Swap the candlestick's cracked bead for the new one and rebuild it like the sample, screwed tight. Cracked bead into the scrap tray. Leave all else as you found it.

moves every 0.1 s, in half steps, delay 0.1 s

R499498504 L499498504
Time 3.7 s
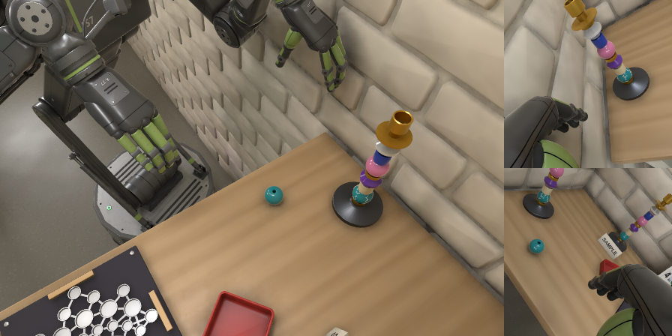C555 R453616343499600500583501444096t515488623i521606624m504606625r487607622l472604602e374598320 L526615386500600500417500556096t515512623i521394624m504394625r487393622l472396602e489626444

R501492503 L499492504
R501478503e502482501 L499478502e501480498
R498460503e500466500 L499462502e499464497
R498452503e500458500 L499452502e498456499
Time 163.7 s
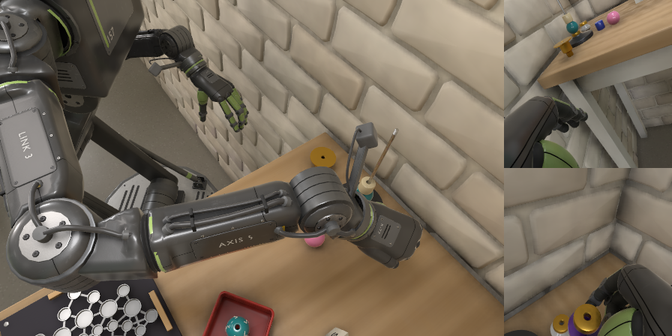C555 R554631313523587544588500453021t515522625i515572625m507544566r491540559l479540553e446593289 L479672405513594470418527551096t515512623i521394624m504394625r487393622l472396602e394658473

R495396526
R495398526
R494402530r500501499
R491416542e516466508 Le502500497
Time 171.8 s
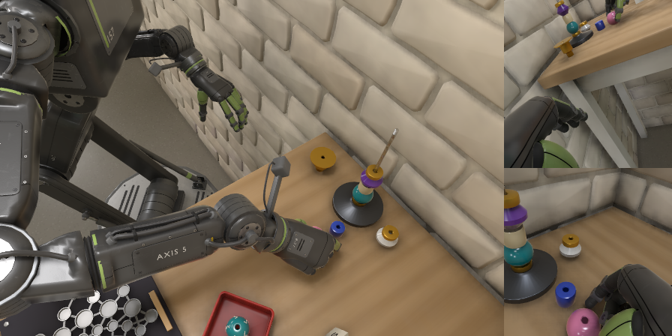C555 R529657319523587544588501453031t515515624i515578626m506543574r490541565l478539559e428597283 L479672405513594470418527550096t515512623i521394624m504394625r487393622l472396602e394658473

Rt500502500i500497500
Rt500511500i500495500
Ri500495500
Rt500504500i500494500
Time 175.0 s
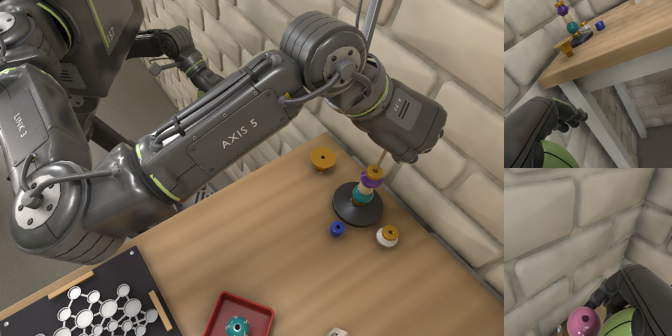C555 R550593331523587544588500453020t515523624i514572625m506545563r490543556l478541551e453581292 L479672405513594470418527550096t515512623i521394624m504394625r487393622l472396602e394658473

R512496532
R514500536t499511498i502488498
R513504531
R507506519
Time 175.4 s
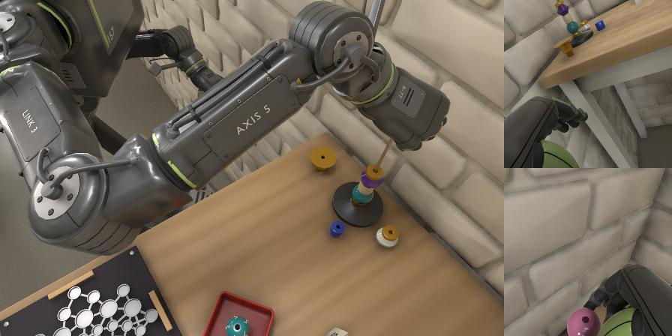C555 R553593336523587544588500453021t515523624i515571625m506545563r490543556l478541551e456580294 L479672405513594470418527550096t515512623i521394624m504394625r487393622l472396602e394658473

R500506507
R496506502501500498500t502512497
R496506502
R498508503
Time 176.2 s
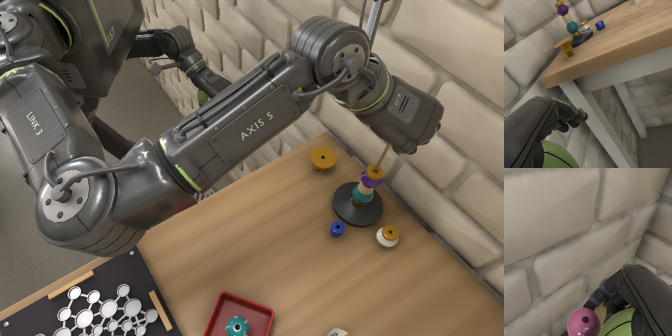C555 R554599339524586544588500453020t514523624i515571626m506545563r490543556l478541551e457583295 L479672405513594470418527550096t515512623i521394624m504394625r487393622l472396602e394658473

R496536502
R498558503
R499576502e490524493
R498582503
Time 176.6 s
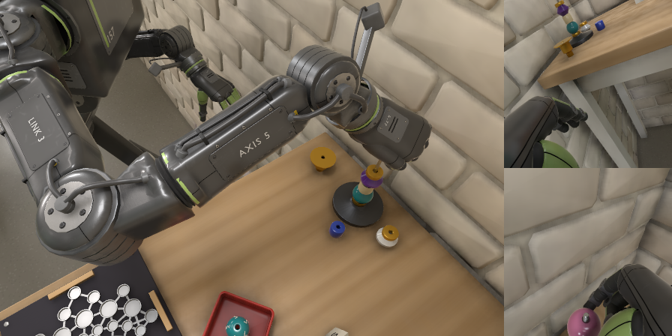C555 R554609339524587544588500453020t514523624i515571626m506545563r490543556l478541551e456587294 L479672405513594470418527550096t515512623i521394624m504394625r487393622l472396602e394658473

R496572502
R496552502t502512498
R499530502t502509499i501491498
R499512502t500503500i500497500
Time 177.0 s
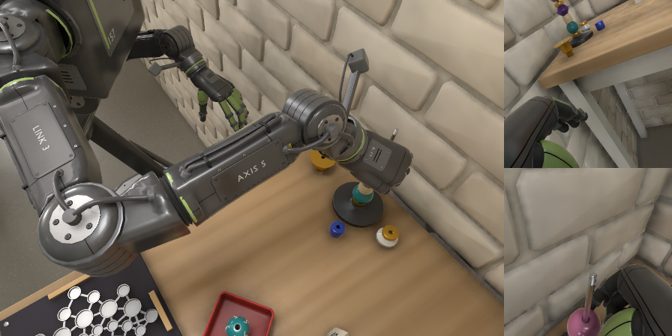C555 R554624338524586544588500453021t514523624i515571626m506545563r490543556l478541551e454592293 L479672405513594470418527551096t515512623i521394624m504394625r487393622l472396602e394659472

R498504503t499499500i500501500
Rt499497500i500504500
Rt499495500i500505500
Rt500493500i500507500m500499505r500498504l500499501
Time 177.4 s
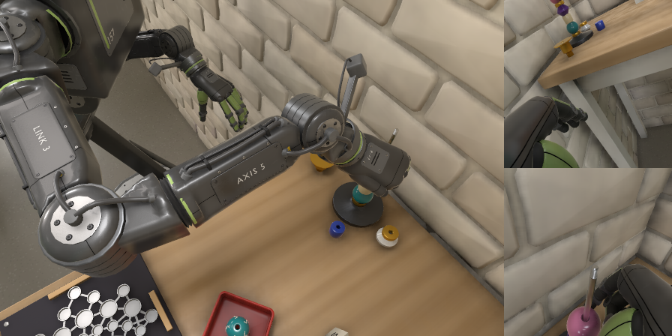C555 R554625339524586544588500453024t514521624i515573626m506545563r490543556l478541551e453593293 L479672405513594470418527550096t515512623i521394624m504394625r487393622l472396602e394659472

Rt501495500i500505500m500498507r500499504l501498505
Rt501498500i500502500m500498507r500498507l500499504
Rm500500506l500499503
Rm500500504r500500504l500500502
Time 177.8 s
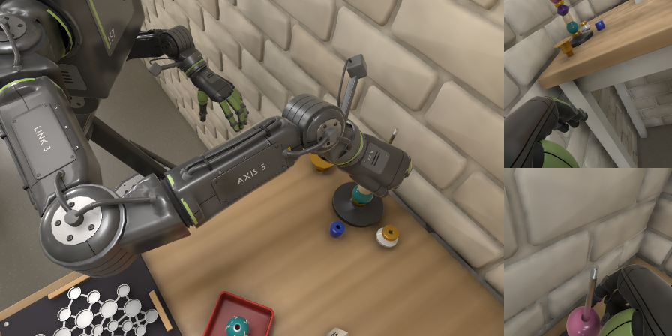C555 R554625339524586544588500453032t515515624i515579626m506543569r490541560l478540555e453593293 L479672405513594470418527550096t515512623i521394624m504394625r487393622l472396602e394659472

R496496502m500501503r500500502
Rr500500502l501500502
Rm500500501r500500502
Rl500500502
Rr500500501l500500502
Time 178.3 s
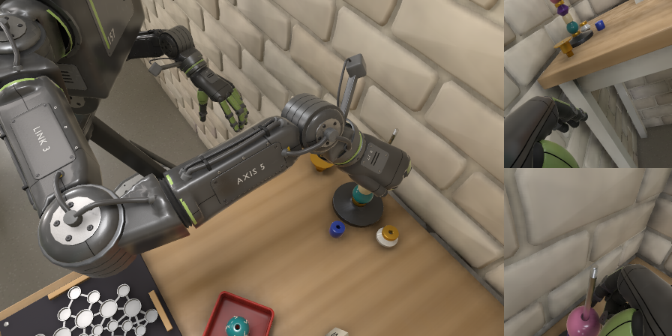C555 R554625339524586544588500453032t515515624i515579626m506544574r490540565l479539558e453593293 L479672405513594470418527550096t515512623i521394624m504394625r487393622l472396602e394659472

R494490494
R486478481
R473478461t500503500i500496500
R461492440t501508499i501492499m500500498r500500498l501500498
R454524436t500503500i500497500m500501500r500500499l501500500
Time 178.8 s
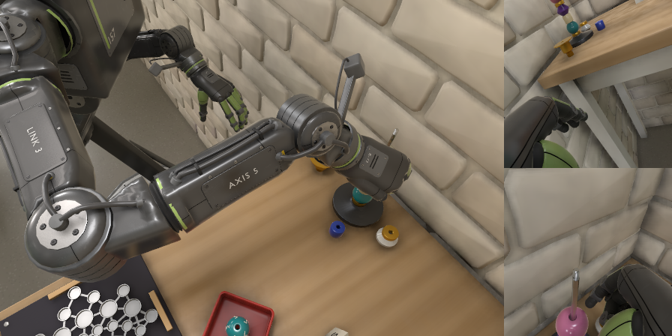C555 R551622334524586544588500453030t515516624i515578626m506543574r490540566l478539560e449592290 L479672405513594470418527550096t515512623i521394624m504394625r487393622l472396602e394659472

R455564445t500499500i500501500m500500501r500500501e437510475
R459590458r500500501e447512482
R466598465
R472590474
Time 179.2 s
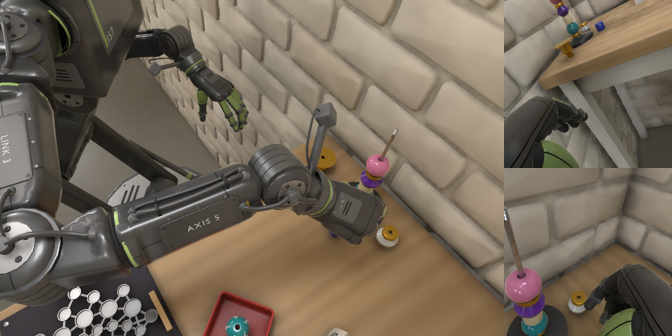C555 R542634321524586544588500453027t515518624i515576626m506543574r490540566l479539559e437593285 L479672405513594470418528550096t515512623i521394624m504394625r487393622l472396602e394658473

R481564482
R489536491
R495514497
hold
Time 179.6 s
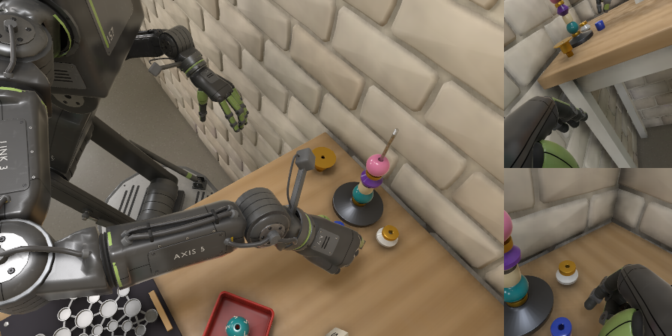C555 R538649317524586545588500453028t515517624i515576626m506543575r490540566l479539559e432597284 L479672405513594470418527550096t515512623i521394624m504394625r487393622l472396602e394658473

hold
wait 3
R500498500
hold
R501498503
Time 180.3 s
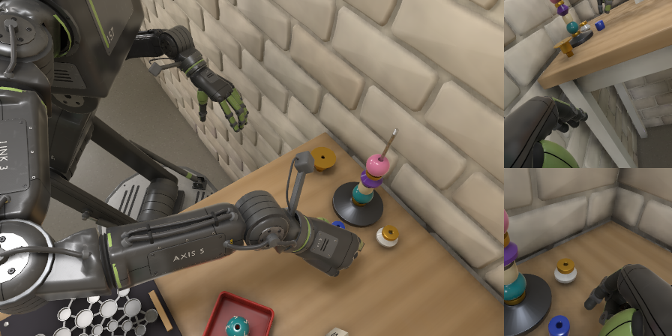C555 R538650316524586544588500453028t515517624i515576626m506543575r490540566l479539559e432597284 L479672405513594470418527551096t515512623i521394624m504394625r487393622l472396602e394658473

hold
hold
R505512518
R512526532t500505500i500496500
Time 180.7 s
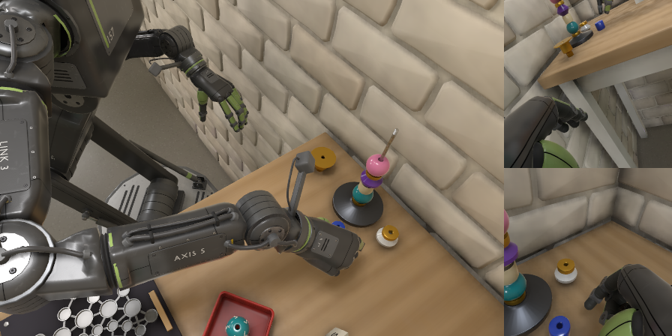C555 R538650316524586544588500452028t515517624i515576626m506543575r490540566l479539559e432597284 L479672405513594470418527550096t515512623i521394624m504394625r487393622l472396602e394658473

R515534534497500501500i500495499m500500499r500500499
R514530529t500505500i500495500m500500499r500499500
R507518519t500511500i500488500m500501500r500499500
Rt500503500i500498500m500501500r500500499
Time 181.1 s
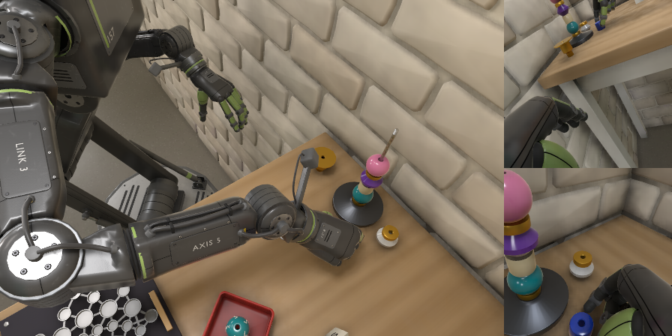C555 R541657323523587544588500453020t515523624i515571625m506543574r490540566l479539559e437601286 L479672405513594470418527550096t515512623i521394624m504394625r487393622l472396602e394658473

Rt501508498i501492498m500500498r500501498l500500498
Rt501511497i501490497m500500497r500500497
Rm500500497r500500497l500500497
R501494503m500500497r500500497
